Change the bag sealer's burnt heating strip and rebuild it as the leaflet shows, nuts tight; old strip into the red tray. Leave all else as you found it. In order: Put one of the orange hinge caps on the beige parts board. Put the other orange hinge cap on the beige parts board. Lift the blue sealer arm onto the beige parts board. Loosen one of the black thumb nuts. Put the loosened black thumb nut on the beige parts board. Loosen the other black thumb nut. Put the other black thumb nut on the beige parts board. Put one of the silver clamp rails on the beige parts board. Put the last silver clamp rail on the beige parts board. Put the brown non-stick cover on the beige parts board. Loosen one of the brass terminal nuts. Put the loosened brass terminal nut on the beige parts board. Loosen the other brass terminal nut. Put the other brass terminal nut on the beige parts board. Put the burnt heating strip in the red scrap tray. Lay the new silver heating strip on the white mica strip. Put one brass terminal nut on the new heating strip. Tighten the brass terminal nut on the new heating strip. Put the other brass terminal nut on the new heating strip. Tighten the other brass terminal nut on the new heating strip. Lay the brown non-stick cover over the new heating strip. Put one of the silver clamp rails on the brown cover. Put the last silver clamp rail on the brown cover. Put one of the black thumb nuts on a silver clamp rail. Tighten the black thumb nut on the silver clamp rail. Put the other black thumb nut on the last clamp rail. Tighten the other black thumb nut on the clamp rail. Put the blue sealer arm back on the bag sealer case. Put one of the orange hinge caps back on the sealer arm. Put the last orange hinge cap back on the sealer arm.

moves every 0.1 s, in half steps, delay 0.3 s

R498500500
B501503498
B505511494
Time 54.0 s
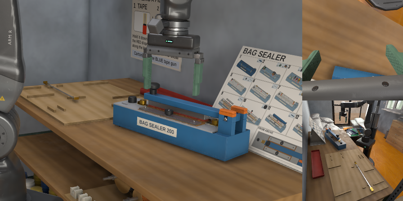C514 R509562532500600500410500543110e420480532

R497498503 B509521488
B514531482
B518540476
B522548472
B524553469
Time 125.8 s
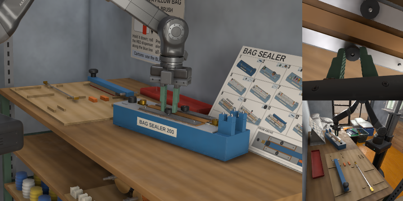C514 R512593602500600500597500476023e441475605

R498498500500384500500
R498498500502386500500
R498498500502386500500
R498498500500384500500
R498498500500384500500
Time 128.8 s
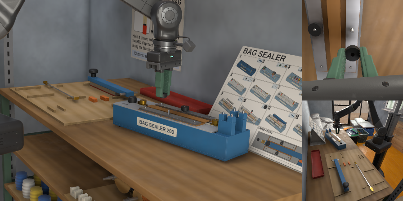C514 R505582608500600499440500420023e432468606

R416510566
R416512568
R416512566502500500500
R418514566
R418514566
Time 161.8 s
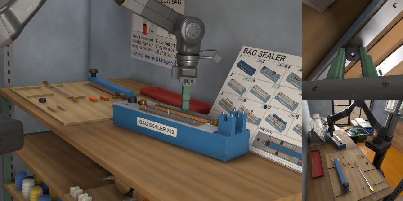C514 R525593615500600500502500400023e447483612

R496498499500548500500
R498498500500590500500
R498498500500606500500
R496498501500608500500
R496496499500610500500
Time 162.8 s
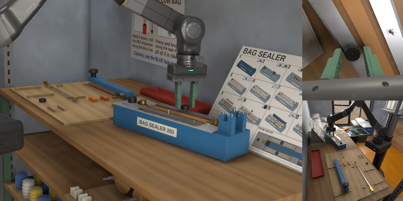C514 R525593615500600500404500473035e447483612

R496498499500610500500
R496498501500610500500
R498498500500610500500
R498498500500608500500
R498498499500608500500
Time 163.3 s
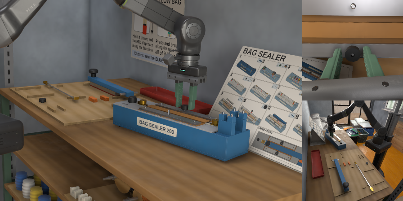C514 R524593615500600500429500570035e447483612

R498498500500610500500
R496498501500610500500
R496498501500610500500
R498496499500610500500
R498498499500610500500
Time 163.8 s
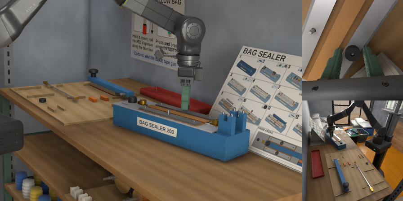C514 R525593615500600500526500596035e447483612

R498498499500608498500
R498498500500608498500
R498498500500610500500
R496498501500610500500
R496498499500610500500
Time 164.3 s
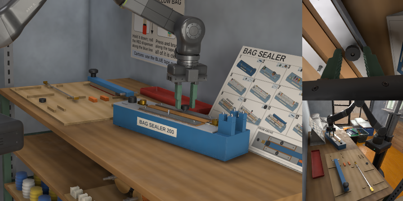C514 R525593615500600500597500525035e447483612

R498498500500602498465
R498498500500562498500
R498498500500520500500
hold
hold
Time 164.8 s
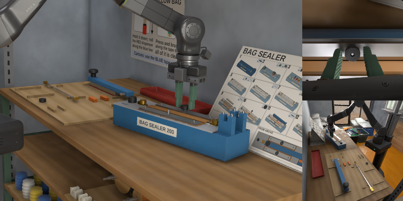C514 R525593615500600500574500433035e447483612

hold
hold
hold
hold
hold
R496498499500492500500
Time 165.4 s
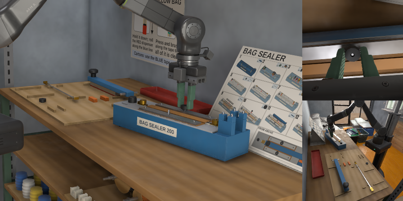C514 R525593615500600500572500430024e447483612

R496498499502452500500
R496498499500408500500
R496498499500390500500
R498498499500386500500
R498498499500386500500
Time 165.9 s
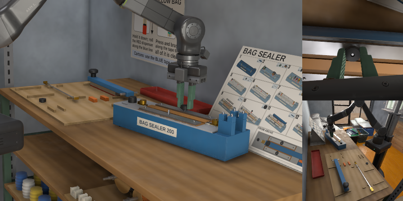C514 R525593615500600500587500451023e447483612

R498498499500386500500
R498498499500386500500
R498496499500386500500
R498496499500386500500
R498496499500386500500
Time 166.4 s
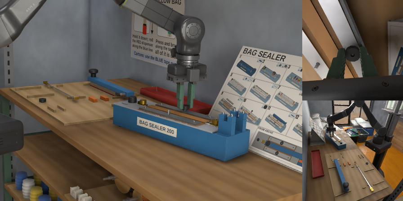C514 R525593615500600500583500555023e447483612

R498496500500386500500
R498496500500386500500
R498496500500386498500
R498496500500386498500
R498496500500386500500
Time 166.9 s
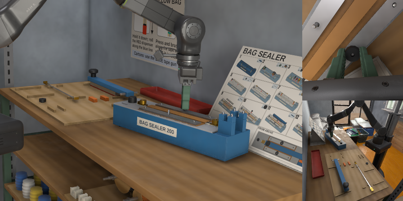C514 R524593615499600500489500599023e447483612

R498494500500386500500
R498494500500386500500
R498494500502386500500
R498494500502386500500
R496496499500386498500
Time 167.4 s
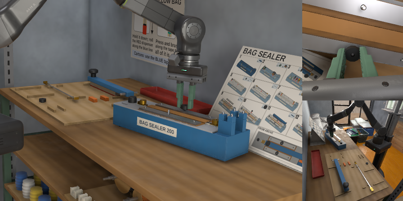C514 R525593615499600500406500535023e447483612

R496498499500386498500
R498498500500394500500
R498498500500434500500
R496498499500478500500
hold
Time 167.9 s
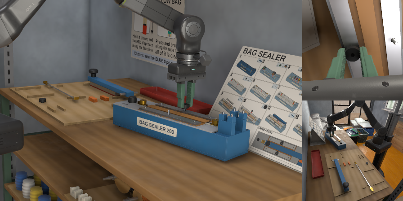C514 R525592615500600500426500433023e447482612

hold
R498482500500500500500
R498464500
R496456501
R490456502
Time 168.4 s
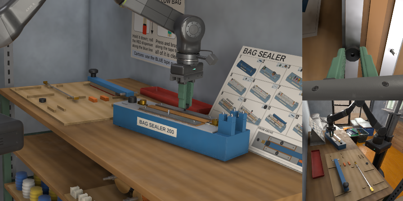C514 R525592615500600500440500420023e447482612

R469464516
R444472532
R422482544
R411492549
R410500551
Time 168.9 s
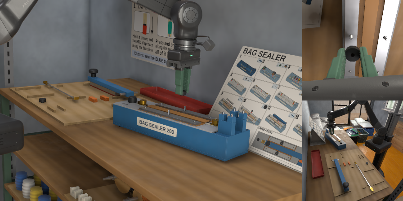C514 R520582618500600500440500420023e442477611

R410504551500498500500
R410506551
R410508551
R410510551
R409510549
